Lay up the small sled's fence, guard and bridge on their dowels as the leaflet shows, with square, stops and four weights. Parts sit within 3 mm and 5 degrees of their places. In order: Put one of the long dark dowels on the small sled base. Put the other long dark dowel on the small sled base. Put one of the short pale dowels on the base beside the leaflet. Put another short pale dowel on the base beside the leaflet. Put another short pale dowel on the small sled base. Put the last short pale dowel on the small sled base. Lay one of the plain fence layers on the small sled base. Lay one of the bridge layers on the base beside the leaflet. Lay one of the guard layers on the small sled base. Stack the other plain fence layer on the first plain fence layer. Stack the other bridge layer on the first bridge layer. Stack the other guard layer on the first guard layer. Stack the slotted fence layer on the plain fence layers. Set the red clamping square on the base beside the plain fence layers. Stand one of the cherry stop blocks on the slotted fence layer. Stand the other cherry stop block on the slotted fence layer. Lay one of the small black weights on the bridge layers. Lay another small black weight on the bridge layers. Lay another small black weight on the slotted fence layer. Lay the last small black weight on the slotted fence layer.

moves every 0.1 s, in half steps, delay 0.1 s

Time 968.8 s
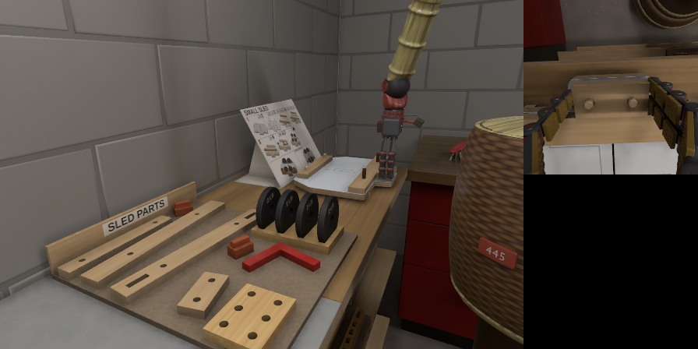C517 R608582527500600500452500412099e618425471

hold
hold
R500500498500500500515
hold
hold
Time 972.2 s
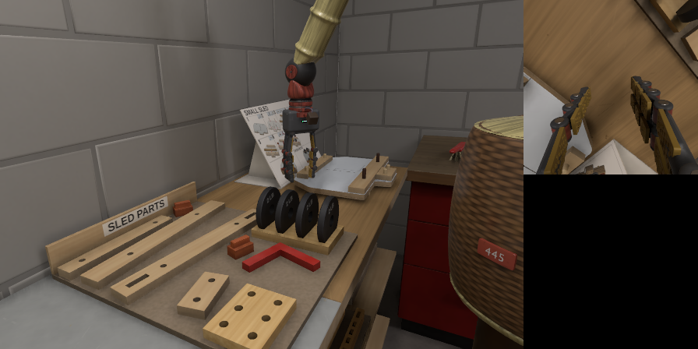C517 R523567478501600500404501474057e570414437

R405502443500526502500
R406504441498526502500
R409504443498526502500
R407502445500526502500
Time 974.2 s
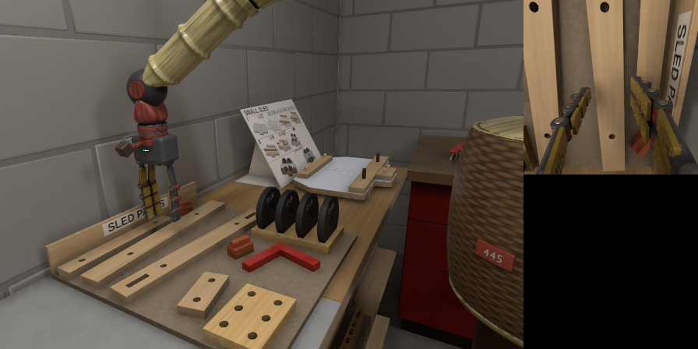C517 R442572432501600500412501547057e530449410

R504500498
R506514498500500502500
R508528496
R508538496498498502500
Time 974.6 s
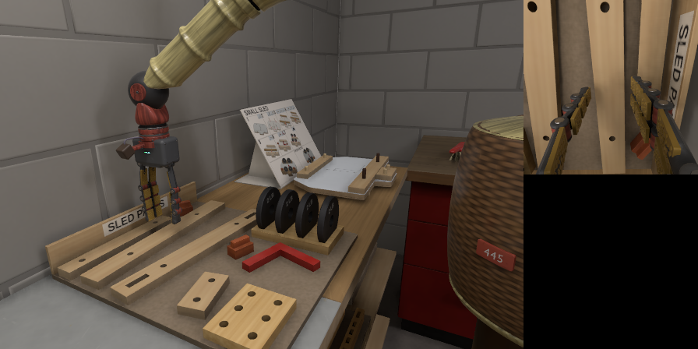C517 R442576431501600500412500547057e530451410

R504534498
R504530500
R504524500
R504512498
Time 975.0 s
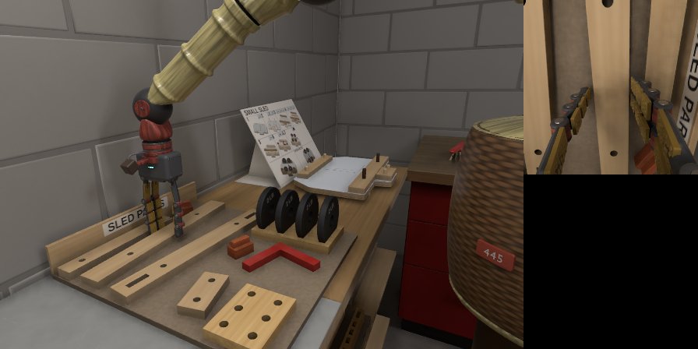C517 R443583431500600499411500546057e529456410

hold
hold
hold
hold
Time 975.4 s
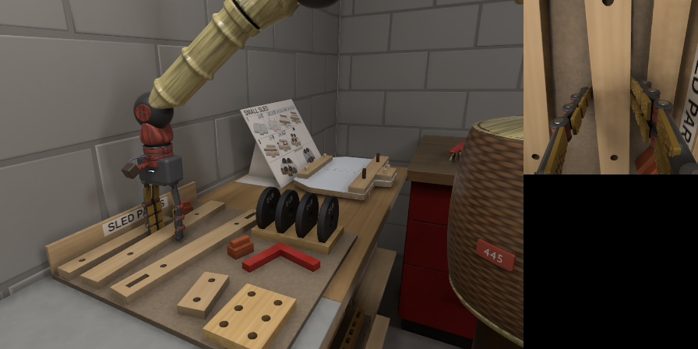C517 R443584431500600499411500546057e529457410

R502496500
R502496500500500500460
R504496500500500500460
R504494498500500500460
hold
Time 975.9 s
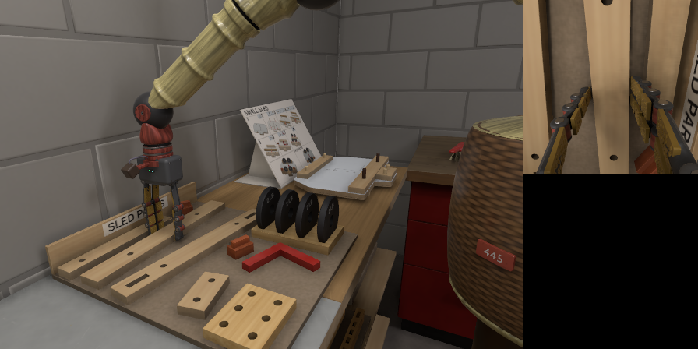C517 R443584431500600499411500546053e529457410

R504496498500500500460
R502496500502500500490
R502496500500500500490
R504496500500500500490
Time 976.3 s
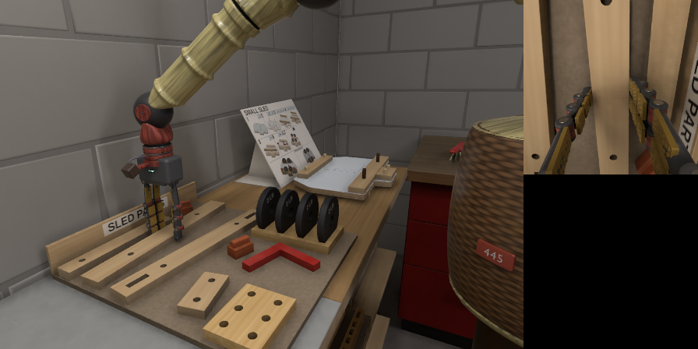C517 R442584431500600500411500546049e529457410

hold
R504496498
hold
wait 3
R504470500
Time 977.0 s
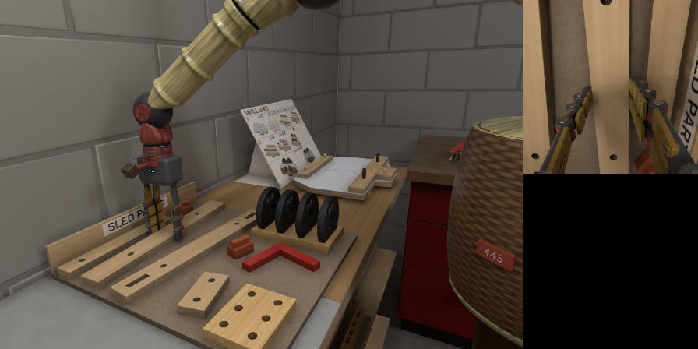C517 R442584431500600500411500546049e529457410

R504440500
R506404504
R518386507
R533384518
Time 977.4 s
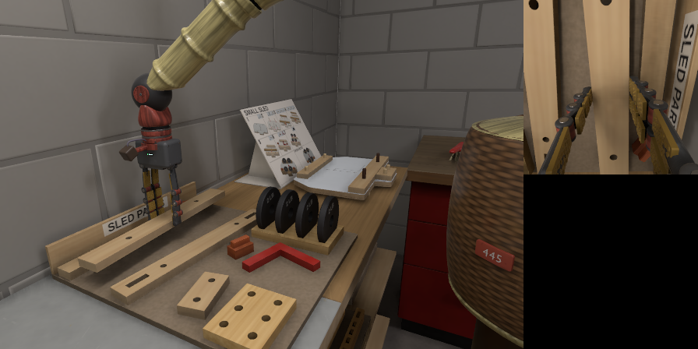C517 R444566432499600500411499546049e532444410

R550394531
R569416544
R581434553
R592458559500502498500
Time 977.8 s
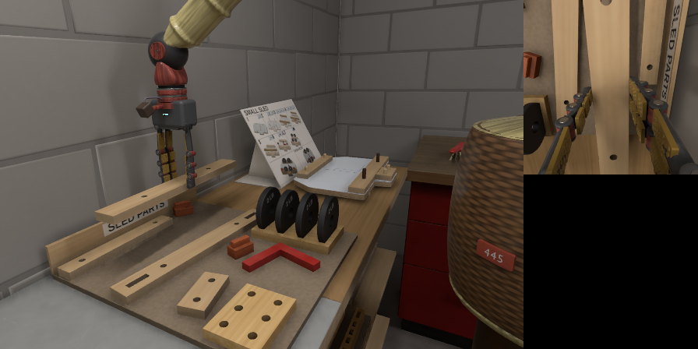C517 R456552440499600500411499546049e542425413

R596474563
R600488564
R600494564
R600496564
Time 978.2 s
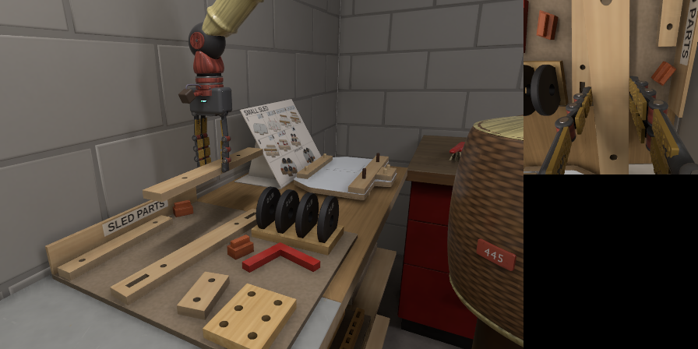C517 R475549453499600499412500547049e553415420

R600496564
R600494564
R600496562
R600496562
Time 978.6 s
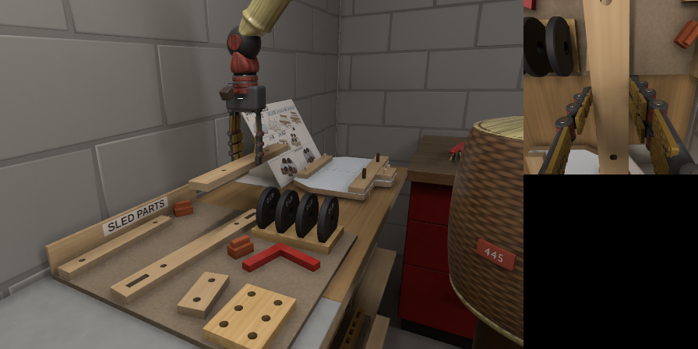C517 R498549468499600499412500547049e563409427

R600496564
R600496564500502500500
R598494564
R600496562
